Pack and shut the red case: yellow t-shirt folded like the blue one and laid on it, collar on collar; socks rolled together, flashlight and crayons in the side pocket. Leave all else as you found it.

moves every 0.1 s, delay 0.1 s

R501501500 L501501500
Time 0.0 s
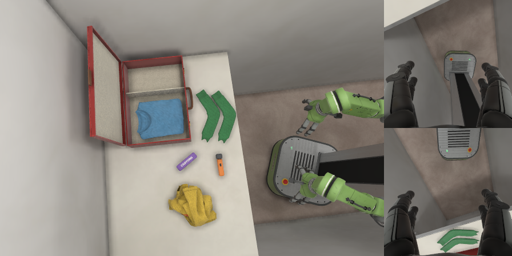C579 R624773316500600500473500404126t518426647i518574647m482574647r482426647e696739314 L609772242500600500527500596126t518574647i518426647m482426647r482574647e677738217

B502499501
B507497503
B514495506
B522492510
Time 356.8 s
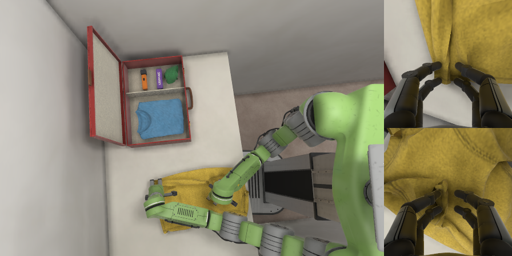C579 R524806232500600495441496419025t518479647i518521647m482521647r482479647e581761285 L452808237489596525510526404026t518522647i518480647m482479647r482521647e535750204

R498487496 L502488495r500502500
R500479498 L501481495t500499500
R501476500 L501477496
R500476502500499500500 L504478494
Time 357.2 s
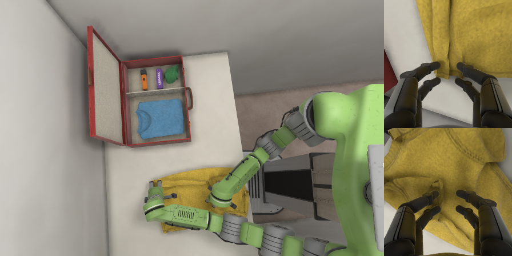C579 R523801230500600494441496419032t518476647i518524647m482524647r482476647e579760283 L453803235489596525510526404031t518524647i518477647m482477647r482523647e535750203

R495482514500496500500 L515481484498501499500
R490488526500494501500t500501500m500499500 L528484473496502499500
R487492532500493502500 L536487467495503498500
R487491533500492503500 L537487466494503498500
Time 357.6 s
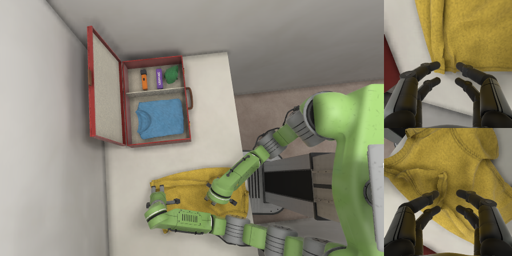C579 R521793236500600494445495416032t518476647i518524647m482524647r482476647e579756284 L458794229489597523509524403030t518523647i518477647m482477647r482523647e539752201

R487492534500492503500 L536487466494503498500
R486492533500492503500i500499500r500501500 L536488466494502498500t500499500i500502500m500502500r500498500
R486492533500492503500 L536489466494502497500i500501500m500501500r500499500
R486492533501492503500 L536489466494503497500
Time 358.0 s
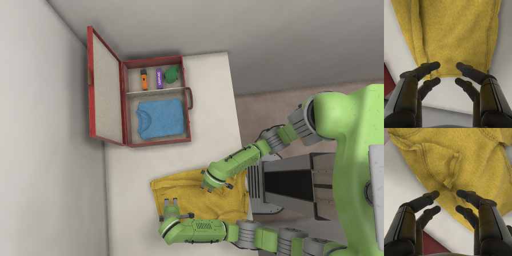C579 R515789250497600492455492411031t518477647i518524647m482523647r482476647e581754287 L473788214491598516505516402029t518522647i518477647m482477647r482523647e550756196

R486492534501492503500 L536488466494503497500
R485492530500492503500 L537489468494503497500t500501500
R482494513500494503500 L538496480495506497500
R477497495501497503500 L539504494496509497500
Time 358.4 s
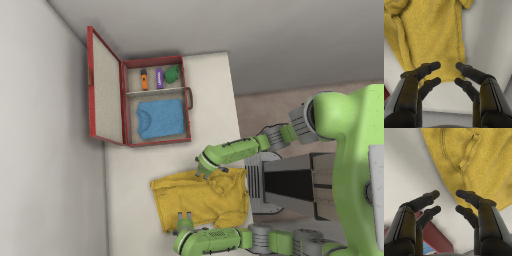C579 R508785263494599491467490406030t518477647i518523647m482523647r482477647e581751289 L488783200494599509502509400028t518522646i518478647m482478647r482522647e562753193

R474498485501499503500 L539508501497510498500
R474498484501499504500t500501500i500499500m500498500r500501500 L539508503497510498500
R475498484500498504500m500499500 L540508503497510497500
R476497484500498504500 L541508503497511497500
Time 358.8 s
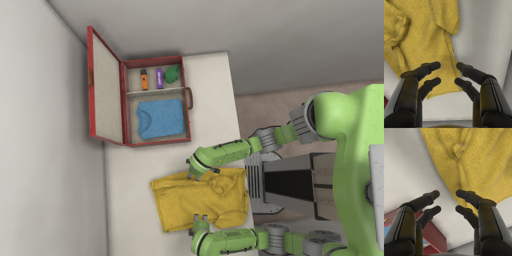C579 R498783259490599492470489405030t518477647i518523647m482523647r482477647e572751286 L504784199496600505489504401029t518523647i518478647m482478647r482522647e577753192

R475497484500499504500 L541509503497511498500
R477498485499499504500 L538508503497510498500
R485499490 L524506502498506498500
Le515474498
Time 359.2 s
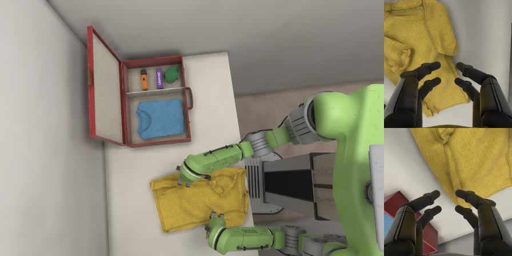C579 R487782253486599492473488404028t518478647i518522647m482522647r482478647e563750282 L520786199499600501475500403029t518523647i518478647m482478647r482522647e592752191

R500500500500500501500 Le508475499
Le508474499
hold
L502501500
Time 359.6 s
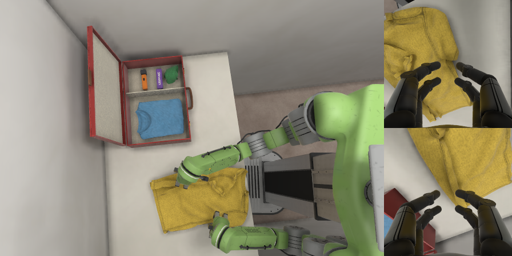C579 R485782252485599492474488404028t518478647i518522647m482522647r482478647e562750281 L522787200500600500473500404029t518523647i518478647m482478647r482522647e594752191

hold
R501501500 B501498504
B502492516
B503484533
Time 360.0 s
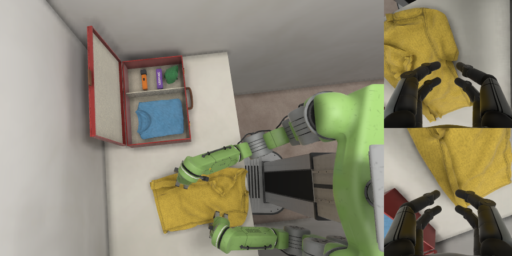C579 R485782252485598491474488404028t518478647i518522647m482522647r482478647e562750281 L523787199500600500473500404029t518523647i518478647m482478647r482522647e594752191

B505476549
B506470561
B507467568
B508466570
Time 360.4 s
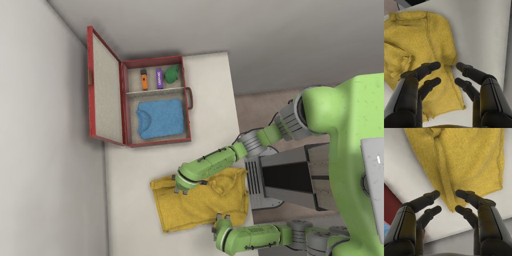C579 R483782245486598490487488402028t518478647i518522647m482522647r482478647e555751284 L527787198500600500486500401029t518523647i518478647m482478647r482522647e599752199

B508467568
B506471559
B505478547
B503485531
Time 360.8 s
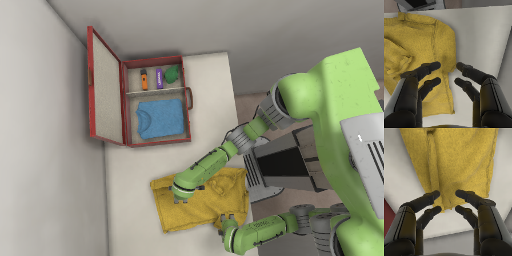C579 R481782235489598487506488401028t518478647i518522647m482522647r482478647e544750287 L533787197500600500505500400029t518523647i518478647m482478647r482522647e604752212

hold
hold
hold
hold
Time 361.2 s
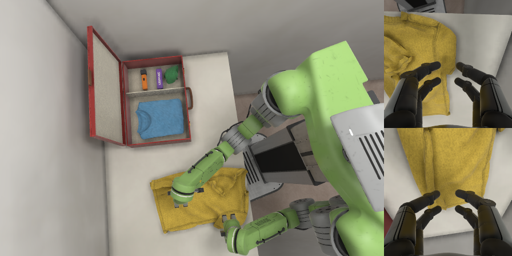C579 R481782232489598486511488401028t518478647i518522647m482522647r482478647e541750287 L535787197500600500511500401029t518523647i518478647m482478647r482522647e605752215

hold
hold
L500501502
hold
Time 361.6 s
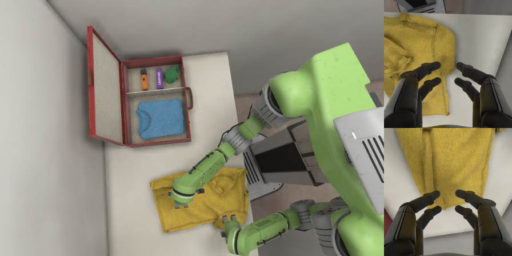C579 R481782231489598487511488401028t518478647i518522647m482522647r482478647e541750287 L535787196500600500510500401029t518523647i518478647m482478647r482522647e605752215

hold
hold
R496507486501499499500 L503506501t500499500
R490514473502498499500 L504512501
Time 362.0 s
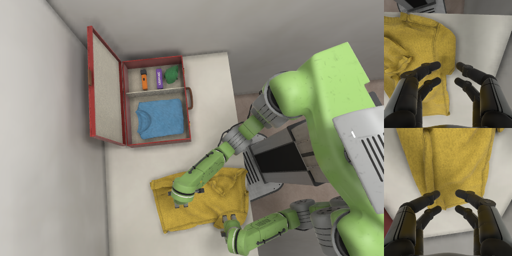C579 R481782231489598486511488401028t518478647i518522647m482522647r482478647e541750287 L535787197500600500510500401029t518523647i518478647m482478647r482522647e605752215

R487517466503498499500 L505515500
R487517466503498499500t500501500i500499500m500498500r500501500 L505514500i500501500m500501500r500499500e508502502
R487516466503498499500t500504499i500494498m500493498r500507498e489494484 L505514501e508500502
R488515466502498499500t500501500i500499500m500499500r500501500 L506514502
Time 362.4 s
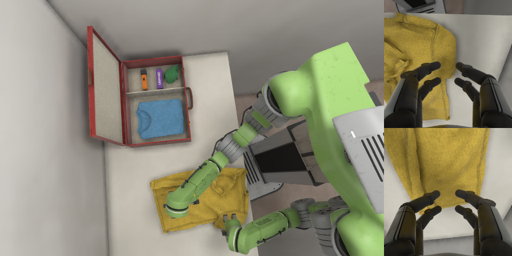C579 R476788219492599491513492401028t518478647i518522647m482522647r482478647e534748277 L537792197500600500510500401028t518522646i518478647m482478647r482522647e607755216

R489515466502498498500 L506514502
R488515466502498499500m500502501r500498501 L506514502i500501500m500501500r500499500
R489517469502498499500 L505514501i500501500e507500502
R490516472502498499500 L504513501i500500499
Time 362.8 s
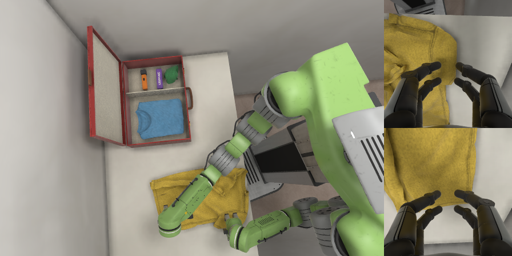C579 R471794205495600495516496401025t518479646i518520646m482520647r482480647e525742265 L539797197500600500511500401027t518522646i518479647m482479647r482521647e610757217

R493514478 L503512501i500499500
R495514484 L503511501i500499500m500499500
R498514489 L502510502r500501500
R499514491 L501509502
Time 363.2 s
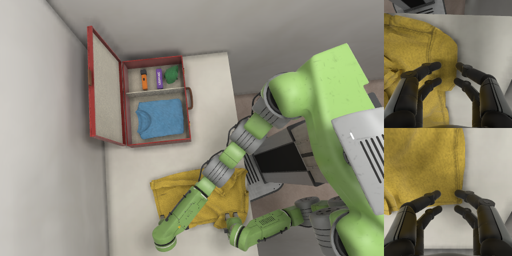C579 R467801195496600498517499402025t518479646i518521647m482520647r482480647e520736256 L540802197500600500510500401027t518522646i518479646m482480647r482520647e612757217

R499514492 L500509501
R499513493 L500509501
R500508496
hold
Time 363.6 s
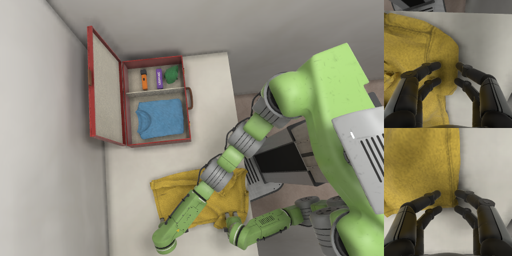C579 R467806192496600497517498402025t518479646i518521647m482520647r482480647e518733252 L540806197500600500511500401027t518522646i518479646m482479647r482521647e613759218

R501501501 L501501501
hold
hold
R500503502 L501504501
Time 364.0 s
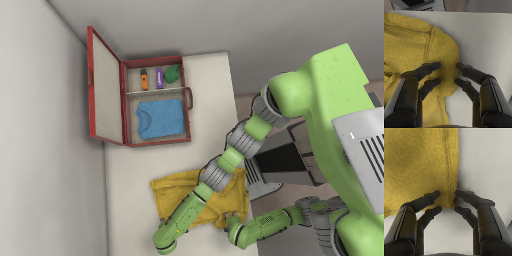C579 R467807191496600497517498402025t518479646i518521647m482520647r482480647e518733252 L540806197500600500510500401027t518522646i518479646m482479647r482521647e613759218

R500507503m500501500r500499500 L501508502
R500508503 L501510502
R500508503 L502509502
R500506502 L502507501
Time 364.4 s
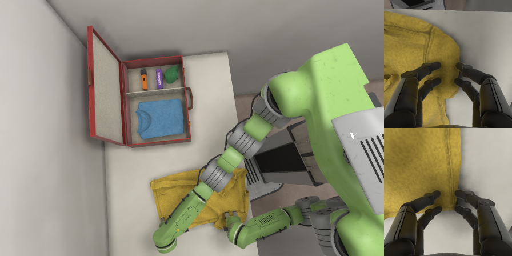C579 R467809192496600497517498402025t518479646i518521647m482521647r482479647e518733252 L540809197500600500510500401027t518522646i518479646m482479647r482521647e613759218

L501504501
R501503501 L501504501
R501504501m500499500r500501500 L501505501t500498500i500502500m500501500r500498500
Rt500506498i500490497m500489497r500510497 Lt500492497i500511496m500510497r500488496
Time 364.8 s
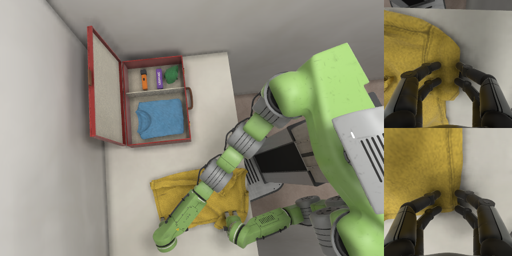C579 R467810192496600497517498402025t518480646i518521647m482521647r482479647e518733252 L540810197500600500511500401027t518522646i518479646m482479646r482521647e614760218

R500504502t500513495i500480492m500479492r500521492 L501504502t500484494i500523491m500522492r500476491
Rt500520492i500470486m500470486r500529486 L501504502t500478490i500531485m500530486r500469484
R500502502t500518492i500475487m500475487r500525487 Li500524488m500524488r500476487
Rt500514494i500482491m500479489r500521489 Lt500486494i500519491m500521490r500479489
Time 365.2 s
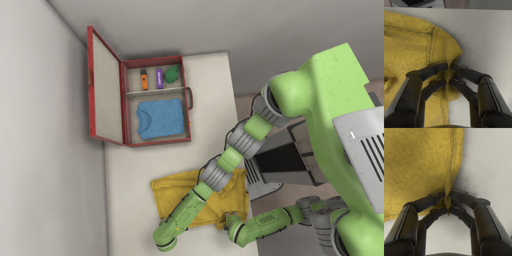C579 R467811193496600497517498402000t518490642i518506641m482508643r482492642e518733252 L540811198500600500510500401001t518510643i518493641m482491642r482508642e614760218

R501501502r500521490 L501501502r500479490
R501501502t500514494i500480490m500478489r500522489 L501502503t500485494i500520490m500521490r500478489
Li500521489m500522489r500477488
R500502502t500515493i500479489m500477488r500523488 L500502502t500484492m500523488
